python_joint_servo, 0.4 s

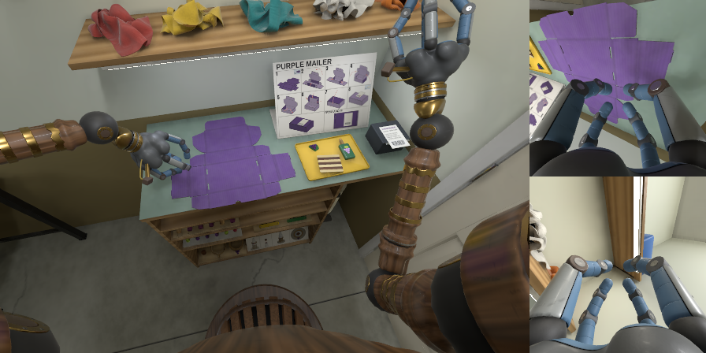R joints 73 11 -48 133 64 -16 14, 648 -431 1423, 78 0 62, -37 -80 47, 35, tips 0 -27 179, 27 0 179, 0 27 179, -28 0 179. L joints 65 89 -113 115 90 -41 3, 629 221 965, 19 -46 -87, -69 57 -45, 35, tips 0 27 179, 28 1 178, 0 -28 179, -27 0 178. Torso joints 412. Base. Head -7 57. Camera 105 -8 1643, 53 -7 -84, -13 -99 0
right.servo_j([1.278, 0.198, -0.833, 2.327, 1.113, -0.280, 0.244])
right.gripper.move(0.035)
right.move_thumb(0.000, -0.027, 0.179)
right.move_index(0.027, 0.000, 0.179)
right.move_middle(0.000, 0.027, 0.179)
right.move_ring(-0.028, 0.000, 0.179)
left.servo_j([1.131, 1.550, -1.975, 2.006, 1.562, -0.720, 0.056])
left.gripper.move(0.035)
left.move_thumb(0.000, 0.027, 0.179)
left.move_index(0.028, 0.001, 0.178)
left.move_middle(0.000, -0.028, 0.179)
left.move_ring(-0.027, 0.000, 0.178)
torso.move(0.412)
base.move(0.000, 0.000, 0.000)
head.move(-0.128, 0.998)

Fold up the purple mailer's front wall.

right.servo_j([1.446, 0.314, -0.892, 2.344, 1.352, -0.799, 0.112])
right.move_index(0.028, -0.001, 0.179)
right.move_ring(-0.027, 0.000, 0.179)
left.move_thumb(0.000, 0.028, 0.178)
left.move_index(0.028, 0.000, 0.178)
left.move_middle(0.000, -0.027, 0.179)
left.move_ring(-0.028, 0.001, 0.179)
